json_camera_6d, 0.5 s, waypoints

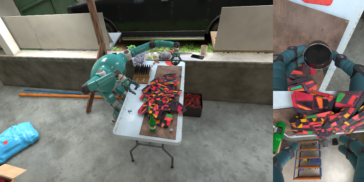R -2 -13 1659, 75 61 26, 29 -66 69, 85, tips 0 -52 146, 12 50 147, -12 50 147. L 469 -334 2126, 11 75 65, 99 -8 -8, 48, tips 0 32 145, 12 -32 147, -12 -33 147. Base. Camera 1312, -11 -75 -66
{"right": {"position": [-0.002, -0.013, 1.659], "rotation": [-0.598, 0.440, 0.670, 0.294, -0.657, 0.694], "gripper": 0.085, "thumb": [0.000, -0.052, 0.146], "index": [0.012, 0.050, 0.147], "middle": [-0.012, 0.050, 0.147]}, "left": {"position": [0.469, -0.334, 2.126], "rotation": [0.010, -0.659, 0.752, 0.994, -0.076, -0.079], "gripper": 0.048, "thumb": [0.000, 0.032, 0.145], "index": [0.012, -0.032, 0.147], "middle": [-0.012, -0.033, 0.147]}, "base": [0.000, 0.000, 0.000]}

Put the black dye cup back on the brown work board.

{"right": {"position": [-0.002, -0.013, 1.659], "rotation": [-0.598, 0.439, 0.670, 0.294, -0.657, 0.694], "gripper": 0.085, "thumb": [0.000, -0.052, 0.146], "index": [0.012, 0.051, 0.147], "middle": [-0.012, 0.050, 0.147]}, "left": {"position": [0.497, -0.313, 2.181], "rotation": [0.016, -0.661, 0.750, 0.993, -0.075, -0.087], "gripper": 0.033, "thumb": [0.000, 0.024, 0.144], "index": [0.012, -0.026, 0.146], "middle": [-0.012, -0.026, 0.146]}, "base": [-0.001, 0.000, 0.000]}
